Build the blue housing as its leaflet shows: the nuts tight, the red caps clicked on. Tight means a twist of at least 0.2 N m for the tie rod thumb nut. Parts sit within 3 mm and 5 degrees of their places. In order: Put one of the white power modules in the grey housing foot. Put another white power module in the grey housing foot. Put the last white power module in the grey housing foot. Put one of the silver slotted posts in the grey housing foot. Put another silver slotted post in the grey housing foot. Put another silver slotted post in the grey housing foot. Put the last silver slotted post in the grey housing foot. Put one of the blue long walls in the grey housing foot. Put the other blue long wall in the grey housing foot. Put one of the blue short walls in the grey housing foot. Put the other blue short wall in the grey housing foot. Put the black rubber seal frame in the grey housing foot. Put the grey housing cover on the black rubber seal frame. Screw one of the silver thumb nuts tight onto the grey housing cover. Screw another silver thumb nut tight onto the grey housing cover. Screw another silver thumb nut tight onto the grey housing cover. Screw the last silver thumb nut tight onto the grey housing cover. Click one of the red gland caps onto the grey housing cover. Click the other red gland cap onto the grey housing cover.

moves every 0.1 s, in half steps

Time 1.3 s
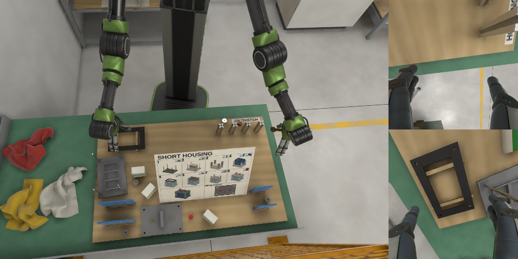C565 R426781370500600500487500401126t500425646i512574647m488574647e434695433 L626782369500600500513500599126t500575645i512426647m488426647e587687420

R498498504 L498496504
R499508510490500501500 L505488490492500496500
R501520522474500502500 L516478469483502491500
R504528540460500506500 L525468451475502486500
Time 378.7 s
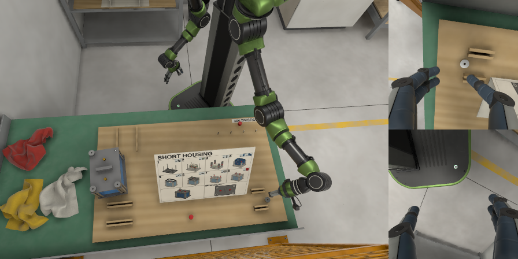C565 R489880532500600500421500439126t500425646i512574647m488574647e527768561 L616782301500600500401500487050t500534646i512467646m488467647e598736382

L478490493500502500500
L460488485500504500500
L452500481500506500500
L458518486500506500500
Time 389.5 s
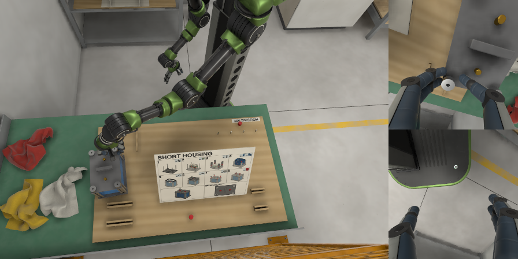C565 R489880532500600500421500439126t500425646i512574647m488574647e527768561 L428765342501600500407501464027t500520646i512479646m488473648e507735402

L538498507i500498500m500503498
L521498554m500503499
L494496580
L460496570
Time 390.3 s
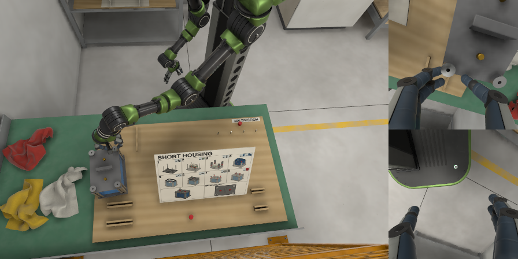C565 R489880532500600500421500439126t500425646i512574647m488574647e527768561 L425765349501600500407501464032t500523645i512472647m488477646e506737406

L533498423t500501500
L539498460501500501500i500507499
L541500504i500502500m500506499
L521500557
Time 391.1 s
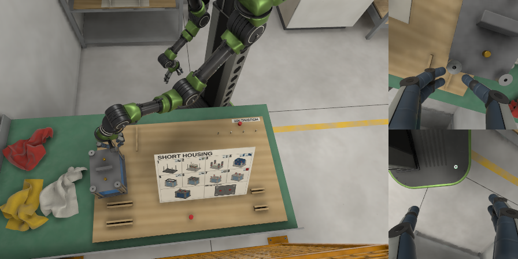C565 R489880532500600500421500439126t500425646i512574647m488574647e527768561 L425765353500600500407500464029t500524645i512478647m488478646e507740407

L497500452
L523500429
L533498423
L539498460i500507499
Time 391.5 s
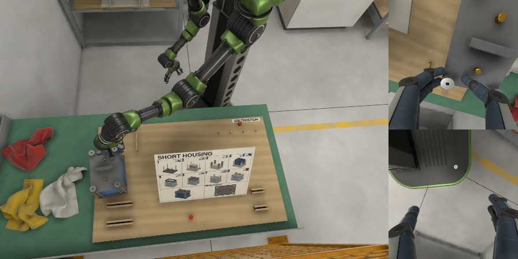C565 R489880532500600500421500439126t500425646i512574647m488574647e527768561 L428765342501600501407501464032t500523645i512477647m488473647e506735402

L541498504i500502499
L521500557
L492498582i500499500
L462498568
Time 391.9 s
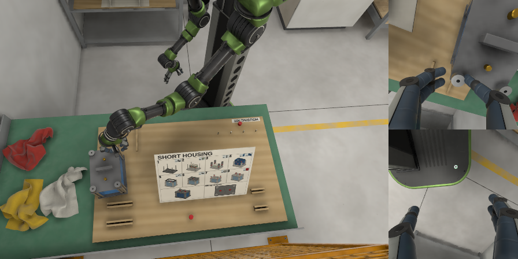C565 R489880532500600500421500439126t500425646i512574647m488574647e527768561 L430765350500600500407500464033t500528646i512478646m488478646e510741405

L448500541
L467498489
L497498452
L521498428
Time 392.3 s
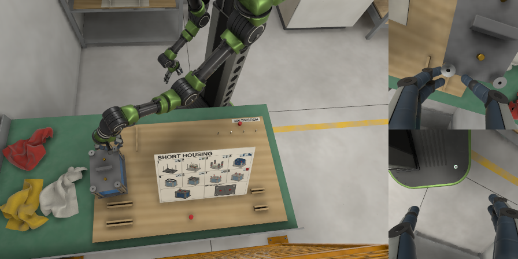C565 R489880532500600500421500439126t500425646i512574647m488574647e527768561 L425765349501600500407501464032t500523645i512472648m488478646e506737406

L532498424i500505499
L538498461i500507499
L541498504i500502500
L522500555
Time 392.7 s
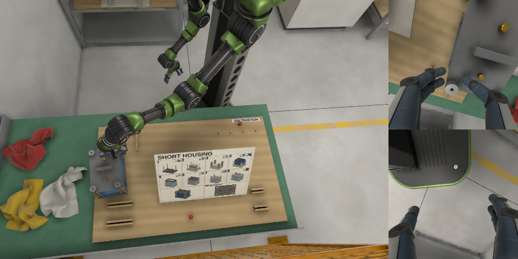C565 R489880532500600500421500439126t500425646i512574647m488574647e527768561 L431766343500600500407500464029t500523645i512478647m488477647e509737402

L494498580
L462498568
L446500542
L468498491
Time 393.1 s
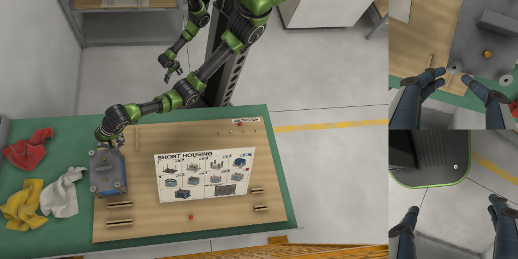C565 R489880532500600500421500439126t500425646i512574647m488574647e527768561 L425765353500600500407500464029t500524645i512478647m488478646e507740408

L497498452
L522498428
L532498424
L538498461i500506498
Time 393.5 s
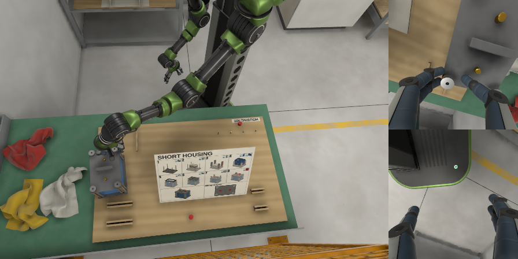C565 R489880532500600500421500439126t500425646i512574647m488574647e527768561 L428765342501600501407501464032t500523645i512476647m488473647e506735402

L541500504i500502499
L521500554
L494498580
L462496568
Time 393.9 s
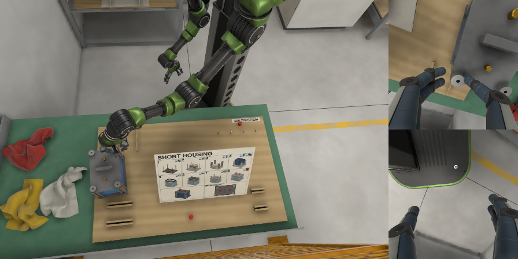C565 R489880532500600500421500439126t500425646i512574647m488574647e527768561 L430765349500600500407500464033t500528646i512478646m488477646e510741405

L445500546
L456498517
hold
L494498500
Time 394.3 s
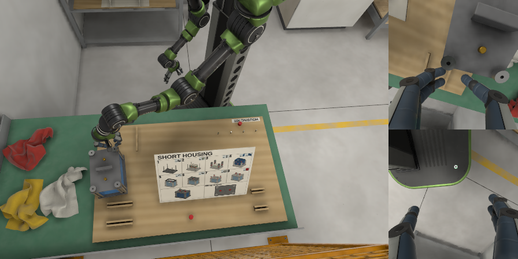C565 R489880532500600500421500439126t500425646i512574647m488574647e527768561 L423766353501600500407501464029t500523645i512478646m488478646e505738407

hold
hold
L513498475
L524498449
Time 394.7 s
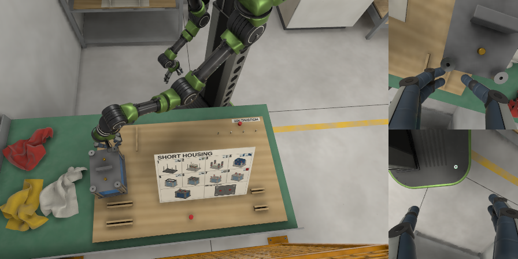C565 R489880532500600500421500439126t500425646i512574647m488574647e527768561 L424766352500600500407501464030t500523645i512475647m488478646e505738407

L531498427
L533498423
L536500460i500506499
L540500502i500502500
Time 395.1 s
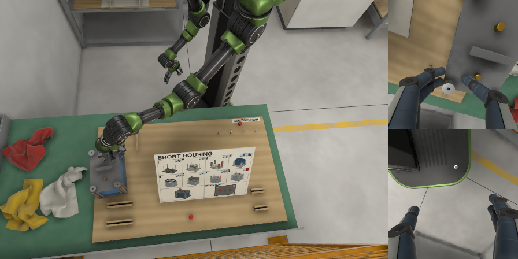C565 R489880532500600500421500439126t500425646i512574647m488574647e527768561 L429766341500600500407500464029t500523645i512478646m488476647e507735401

L521500554
L494496580
L462496568
L446500542
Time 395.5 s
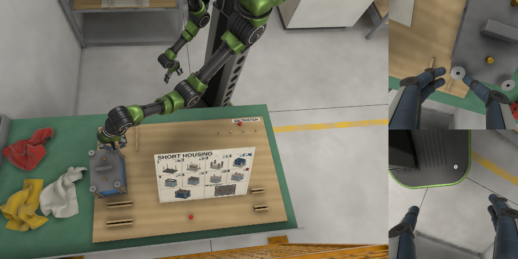C565 R489880532500600500421500439126t500425646i512574647m488574647e527768561 L428766352500600500407500464030t500525646i512478646m488478646e509741407

L466498492
L499498453
L523498429
L533498423
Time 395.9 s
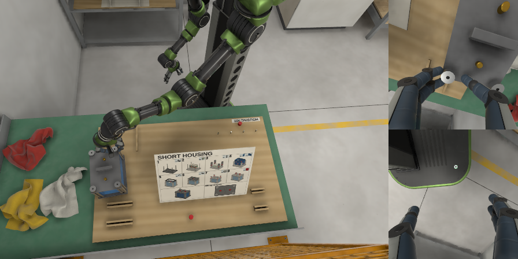C565 R489880532500600500421500439126t500425646i512574647m488574647e527768561 L426766346501600501407501464032t500523645i512475647m488475647e506736404

L539500460i500506499
L542500503i500502500
L519500555
L491498580
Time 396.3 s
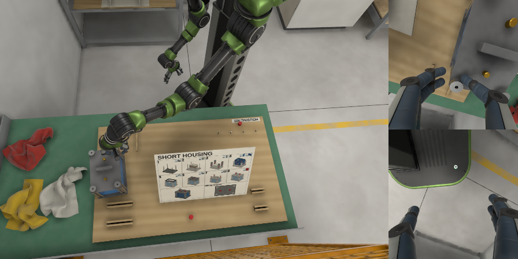C565 R489880532500600500421500439126t500425646i512574647m488574647e527768561 L431766346500600500407500464030t500525646i512478647m488477647e510739404

L460496570
L448498541
L468496491
L497498452
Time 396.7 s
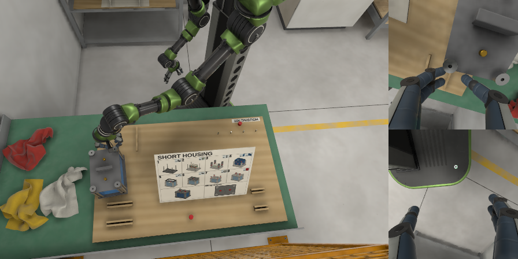C565 R489880532500600500421500439126t500425646i512574647m488574647e527768561 L424766351501600500407501464030t500523645i512476647m488478646e506738407

L521500428
L533500423
L539500460i500506498
L541500504i500502499
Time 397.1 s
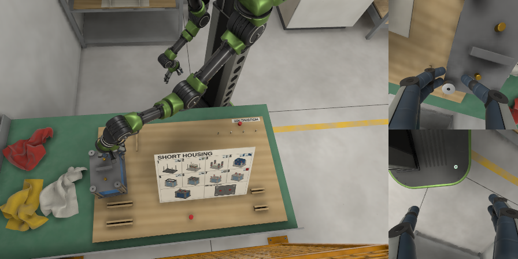C565 R489880532500600500421500439126t500425646i512574647m488574647e527768561 L429766341500600500407501464029t500523645i512478646m488476647e507735401

L519498555
L492498582i500499500
L462496568
L448500541
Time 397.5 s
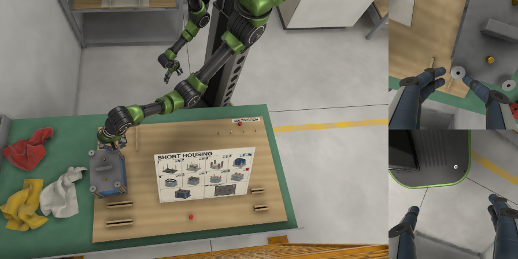C565 R489880532500600500421500439126t500425646i512574647m488574647e527768561 L428766352500600500407500464030t500525646i512477646m488478646e509741407

L467498489
L497498452
L523498429
L533498426i500505499
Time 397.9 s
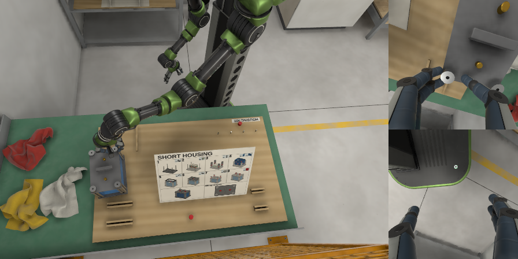C565 R489880532500600500421500439126t500425646i512574647m488574647e527768561 L426766346501600501407501464032t500523645i512474647m488474647e506736404

L538500461i500507499
L541500504i500502500
L521500554
L494498580
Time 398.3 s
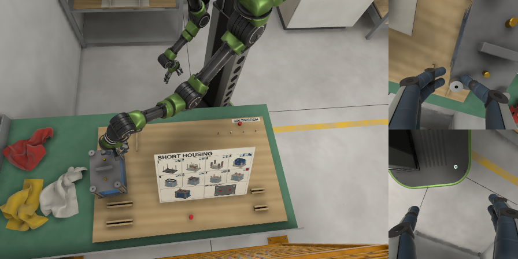C565 R489880532500600500421500439126t500425646i512574647m488574647e527768561 L431766346500600500407500464030t500525646i512478646m488477647e510739404

L462496568
L448498541
L467496489
L497498452
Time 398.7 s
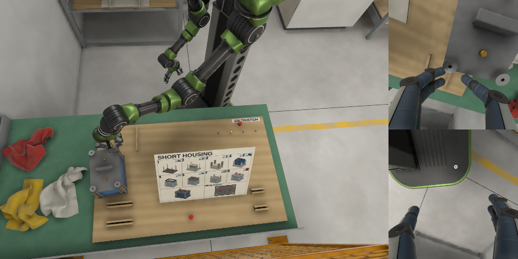C565 R489880532500600500421500439126t500425646i512574647m488574647e527768561 L424766351501600500407501464030t500523645i512476647m488478646e506738407

L523500429
L532500424i500505499
L538500461i500506499
L541498504i500502500
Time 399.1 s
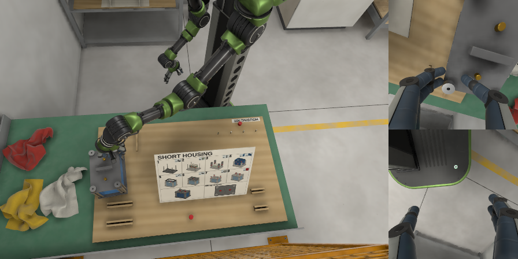C565 R489880532500600500421500439126t500425646i512574647m488574647e527768561 L429766341500600500407501464029t500523645i512478647m488476647e507735401

L519498555
L494498580
L462498568
L446500545
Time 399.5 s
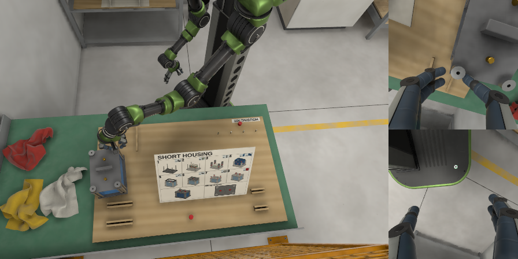C565 R489880532500600500421500439126t500425646i512574647m488574647e527768561 L428766352500600500407500464030t500525646i512478647m488478646e509741407

L456496517
L477498504
hold
hold
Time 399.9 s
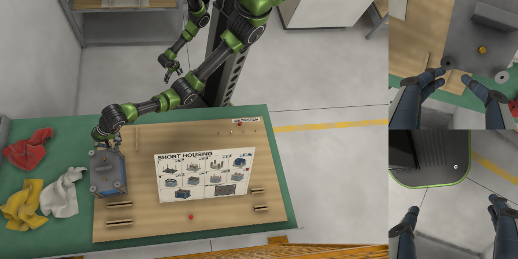C565 R489880532500600500421500439126t500425646i512574647m488574647e527768561 L423766353501600500407501464029t500523645i512478647m488478646e505738408

hold
L513498475
L523498448
L530498425
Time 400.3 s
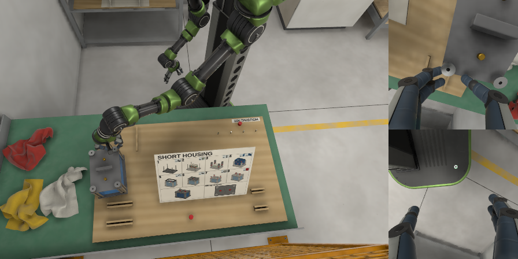C565 R489880532500600500421500439126t500425646i512574647m488574647e527768561 L425766349501600500407501464031t500523645i512472648m488478646e506737406

L533498423
L538498461i500506498
L541500504i500502499
L519500555
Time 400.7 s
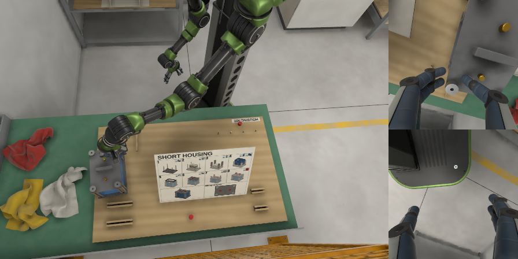C565 R489880532500600500421500439126t500425646i512574647m488574647e527768561 L431766343500600500407500464029t500523645i512478646m488477647e509737402

L494498580
L462496568i500499500
L448498541
L465496491
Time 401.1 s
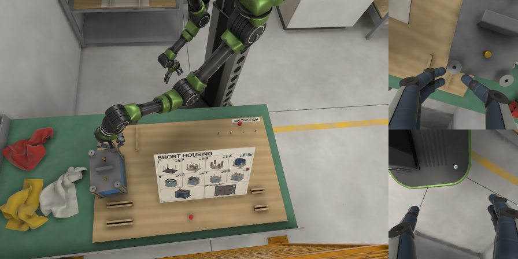C565 R489880532500600500421500439126t500425646i512574647m488574647e527768561 L425766353500600500407500464029t500524645i512477646m488478646e507740408

L497498452
L523500429
L534500424i500505499
L539498460i500507499
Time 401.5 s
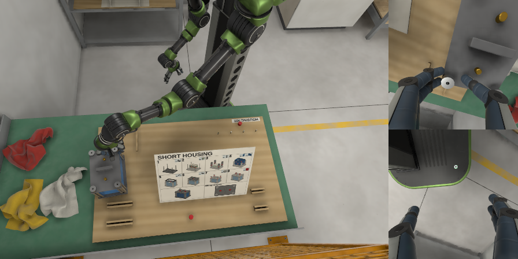C565 R489880532500600500421500439126t500425646i512574647m488574647e527768561 L428766342501600501407501464032t500523645i512476646m488473647e507735403

L541498504i500502500
L519498555
L492498582
L462498568
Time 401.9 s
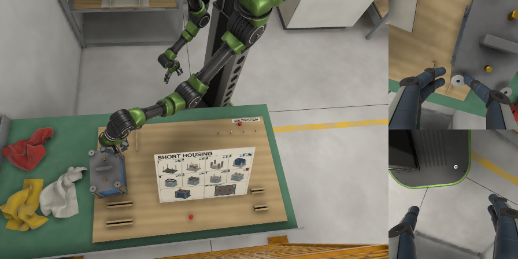C565 R489880532500600500421500439126t500425646i512574647m488574647e527768561 L430766349500600500407500464034t500528646i512478646m488478646e510741405

L446500542
L466498492
L497498452
L521498428
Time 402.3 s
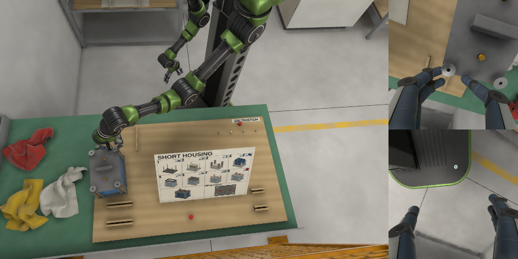C565 R489880532500600500421500439126t500425646i512574647m488574647e527768561 L425766349501600500407501464032t500523645i512471648m488478646e506737406

L532498424i500505499
L539498460i500506499
L546498497
L522500552i500501500m500505499
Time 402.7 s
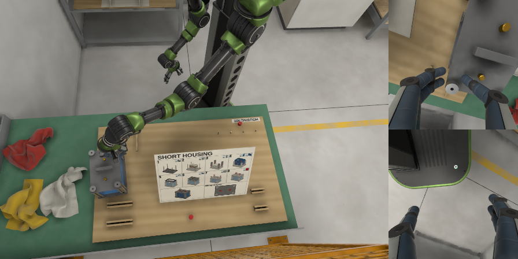C565 R489880532500600500421500439126t500425646i512574647m488574647e527768561 L431766343500600500407500464029t500523645i512478647m488477647e509737402

L494498580m500501500
L460496570i500499500
L443500547
L465498494
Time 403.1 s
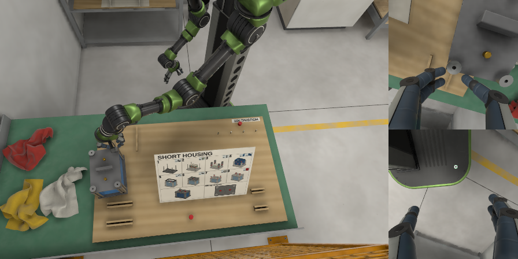C565 R489880532500600500421500439126t500425646i512574647m488574647e527768561 L425766353500600500407500464029t500524645i512478647m488478647e507740408

L499498453t500499500
L523498429
L535498419i500504499
L538500458i500507499
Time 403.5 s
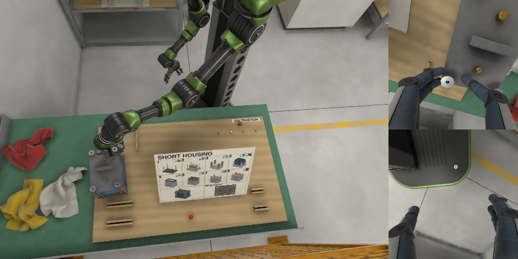C565 R489880532500600500421500439126t500425646i512574647m488574647e527768561 L428766343501600501407501464032t500523645i512476647m488472648e506735403

L543498500i500502500m500506499
L521500557
L492498582
L460498570
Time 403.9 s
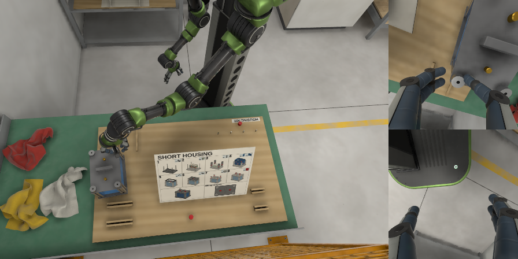C565 R489880532500600500421500439126t500425646i512574647m488574647e527768561 L430766349500600500407500463034t500528646i512478647m488478647e510741405

L445500546
L466496492
L499498453
L521498428
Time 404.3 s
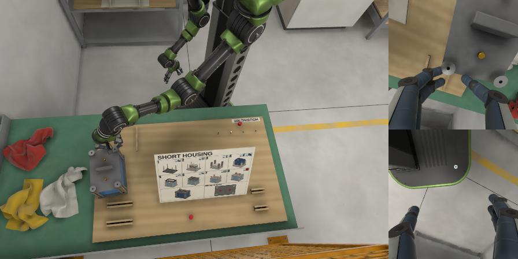C565 R489880532500600500421500439126t500425646i512574647m488574647e527768561 L425766349501600500407501464032t500524646i512472648m488478647e506737406

L535498419
L539498457i500507498
L544498496i500502499
L523500535m500504499
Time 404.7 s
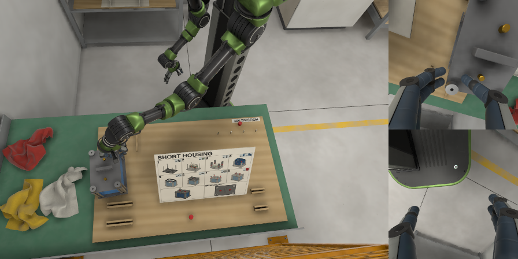C565 R489880532500600500421500439126t500425646i512574647m488574647e527768561 L431766342500600500407500464029t500524646i512478646m488477647e509737402

L500498548
L482496534m500500499
L476498516m500499500
Lm500499500
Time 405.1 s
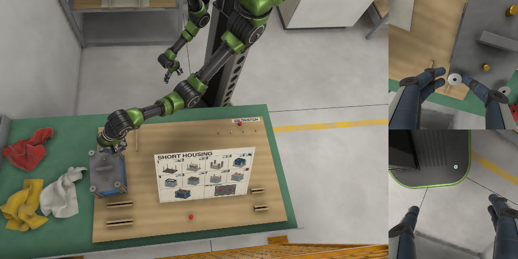C565 R489880532500600500421500439126t500425646i512574647m488574647e527768561 L429766347500600500407500464029t500524646i512478646m488478646e508739405

L493498498
hold
hold
L501498501
Lt500502500i500498500m500498500
